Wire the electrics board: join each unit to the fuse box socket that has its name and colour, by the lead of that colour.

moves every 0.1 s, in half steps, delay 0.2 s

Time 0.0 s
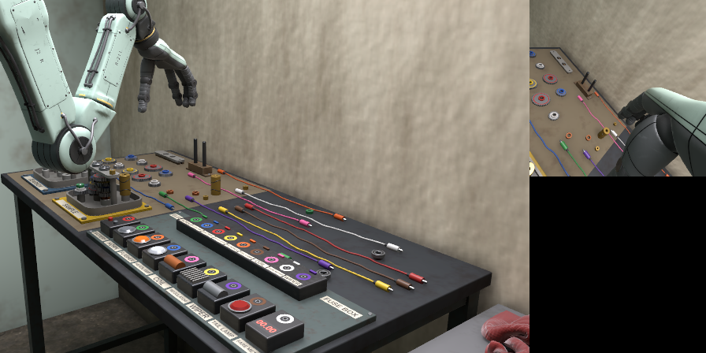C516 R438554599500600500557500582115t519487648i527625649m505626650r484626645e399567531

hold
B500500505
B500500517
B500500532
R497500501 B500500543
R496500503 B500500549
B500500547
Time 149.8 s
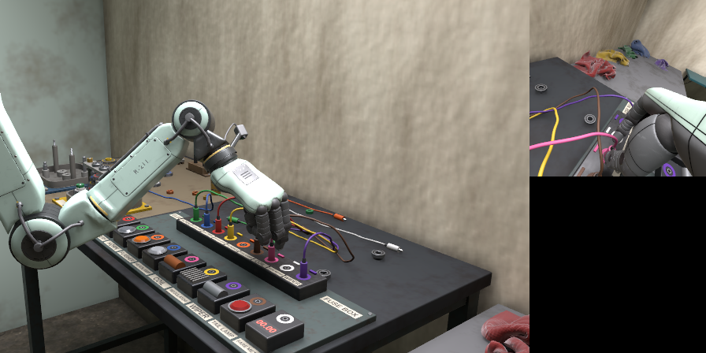C516 R503600494519597515571497429008t519537649i521575650m508553590r487548579e401598488

R498434499480472499500
R522442513479470498500
R545462527478472500500
R560482537478472500500
R567492540480472499500
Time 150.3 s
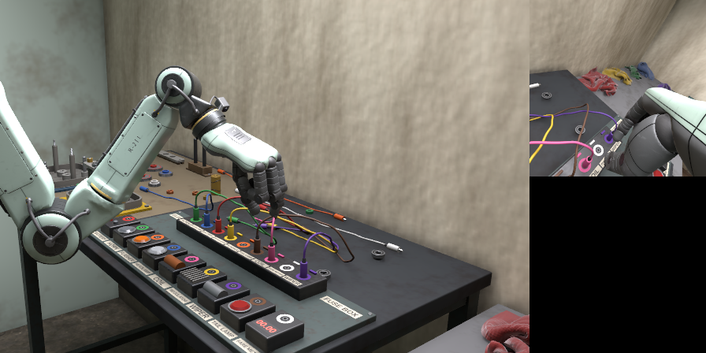C516 R501583492519598505583487446009t519536649i521577650m508553590r487548579e407595489

R569496541480472499500
R566498542479470496500
R566500542479470496500
R567502540479472496500
R567502540479470496500
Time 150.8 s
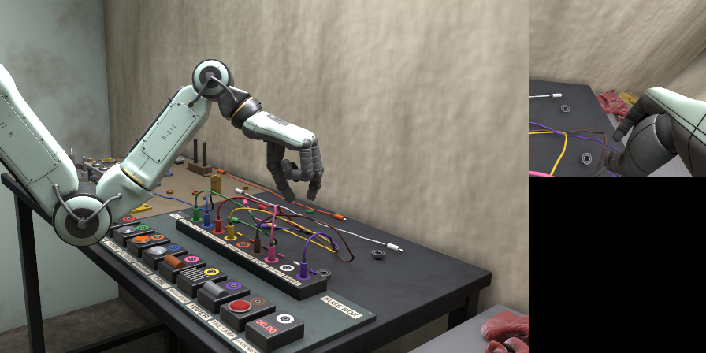C516 R519580502519598490594479475009t519536649i521577650m508553590r487548579e418589494

R566502542481470497500
R566502542481472497500
R567502540479472496500
R565506540479470496500
R563510539481470497500
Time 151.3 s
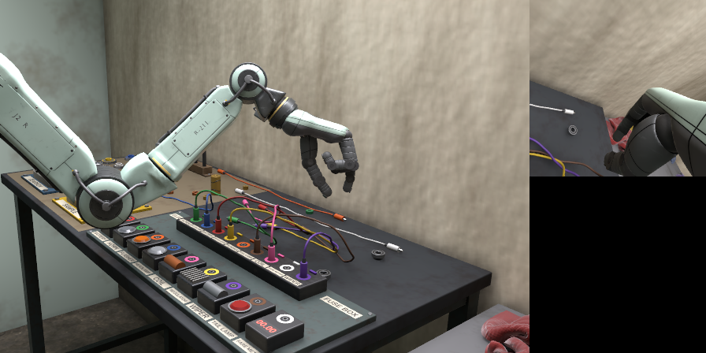C516 R538580512525594476597476506009t519536649i521577650m508553590r487548579e428582499

R563516539481470497500
R562526538481470497500
R555536537481470497500
R551546532479470496500
R547554531479470496500
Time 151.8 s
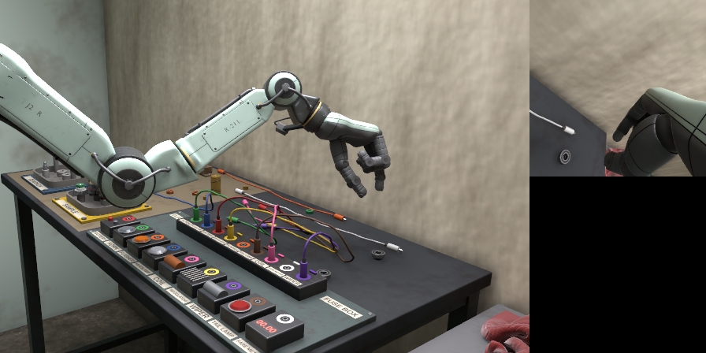C516 R556583522534588466591480537009t519536649i521577650m508553590r487548579e437573503

R540562527481470497500
R535566524483472498500
R526568515486478497500
R515560510490482497500
R504540504
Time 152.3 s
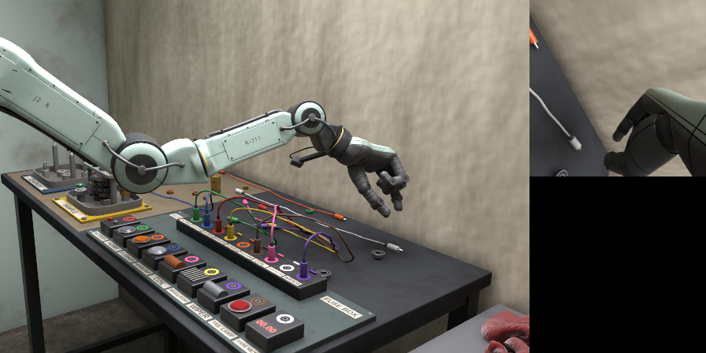C516 R569597530545580460577489563009t519536649i521577650m508553590r487548579e442567504

hold
R498502499500500500500
hold
hold
hold
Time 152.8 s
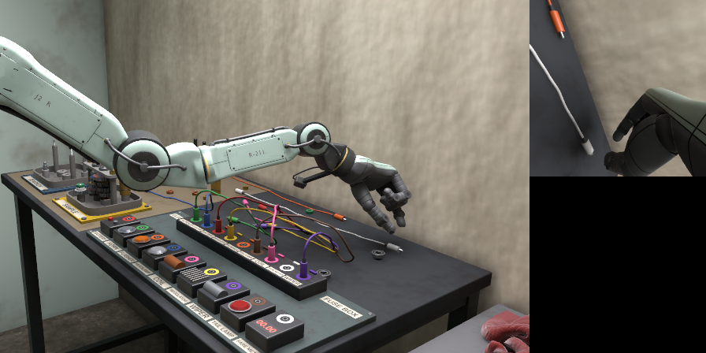C516 R571605531549577459571492570009t519536649i521577650m508553590r487548579e443566504

hold
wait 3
R496510503493502492500
R495520506485504486500
R494530508479506480500
R494528508478506478500
